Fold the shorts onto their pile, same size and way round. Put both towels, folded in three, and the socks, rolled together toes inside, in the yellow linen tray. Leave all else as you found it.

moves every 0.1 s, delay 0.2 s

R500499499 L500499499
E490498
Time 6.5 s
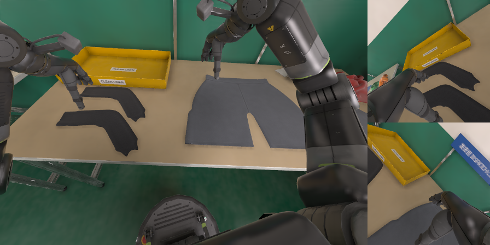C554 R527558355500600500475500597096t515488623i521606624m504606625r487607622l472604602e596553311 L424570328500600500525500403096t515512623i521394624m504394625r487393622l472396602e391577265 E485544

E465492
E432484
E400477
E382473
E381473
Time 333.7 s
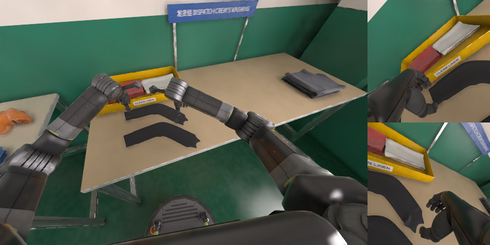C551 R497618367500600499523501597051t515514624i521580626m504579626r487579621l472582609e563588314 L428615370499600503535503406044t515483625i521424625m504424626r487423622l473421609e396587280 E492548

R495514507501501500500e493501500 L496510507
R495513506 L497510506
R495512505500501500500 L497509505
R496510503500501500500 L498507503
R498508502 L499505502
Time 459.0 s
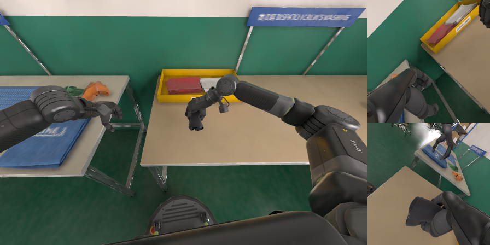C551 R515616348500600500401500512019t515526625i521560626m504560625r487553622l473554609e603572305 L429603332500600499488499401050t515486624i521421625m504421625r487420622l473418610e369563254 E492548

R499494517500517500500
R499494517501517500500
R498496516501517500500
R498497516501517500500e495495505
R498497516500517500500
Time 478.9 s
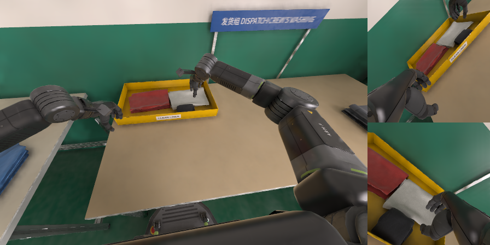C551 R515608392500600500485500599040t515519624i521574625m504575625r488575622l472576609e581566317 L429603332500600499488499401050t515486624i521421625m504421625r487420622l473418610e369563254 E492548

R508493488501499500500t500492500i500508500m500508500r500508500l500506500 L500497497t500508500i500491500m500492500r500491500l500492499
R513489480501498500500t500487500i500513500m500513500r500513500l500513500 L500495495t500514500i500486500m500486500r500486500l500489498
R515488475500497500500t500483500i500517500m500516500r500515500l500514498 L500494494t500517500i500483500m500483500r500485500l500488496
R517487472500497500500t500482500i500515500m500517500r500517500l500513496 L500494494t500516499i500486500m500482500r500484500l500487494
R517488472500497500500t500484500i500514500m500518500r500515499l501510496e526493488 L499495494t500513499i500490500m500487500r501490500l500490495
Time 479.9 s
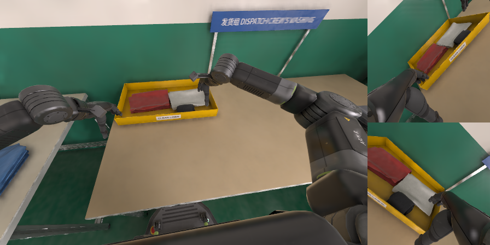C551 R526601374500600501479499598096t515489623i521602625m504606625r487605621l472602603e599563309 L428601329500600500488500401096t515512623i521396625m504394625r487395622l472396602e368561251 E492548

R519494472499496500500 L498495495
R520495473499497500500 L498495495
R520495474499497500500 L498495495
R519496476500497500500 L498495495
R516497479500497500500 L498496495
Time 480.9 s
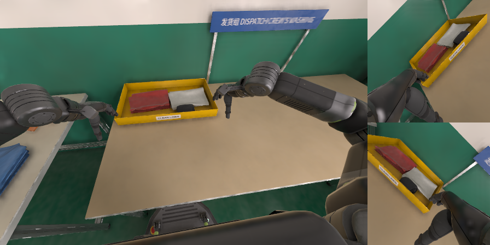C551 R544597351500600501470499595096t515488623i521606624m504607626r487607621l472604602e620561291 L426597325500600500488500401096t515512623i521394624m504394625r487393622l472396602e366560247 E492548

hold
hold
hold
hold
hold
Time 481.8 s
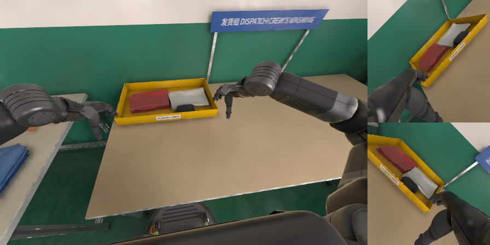C551 R544597351500600500469500595096t515488623i521606624m504607626r487607621l472604602e621561290 L426597325500600499488499401096t515512623i521394624m504394625r487393622l472396602e366560247 E492548

hold
hold
hold
hold
hold
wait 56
done
